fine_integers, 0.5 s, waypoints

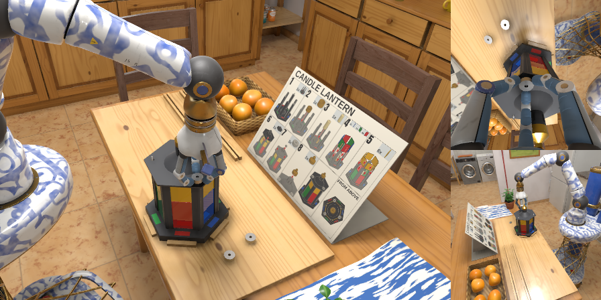R 319 -379 205, 6 12 -99, -35 93 9, 24, tips 0 -20 147, 17 10 146, -17 10 146. Base. Camera -147 -806 763, 63 48 -61, 62 -78 3
31850,-37935,20469,-5473,30107,1597,2386,0,-1956,14659,1746,1039,14639,-1713,1015,14636,0,0,0

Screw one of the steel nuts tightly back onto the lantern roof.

31854,-37932,20221,591,30856,1800,366,0,175,13513,-849,-447,13011,808,-477,13000,21,40,1
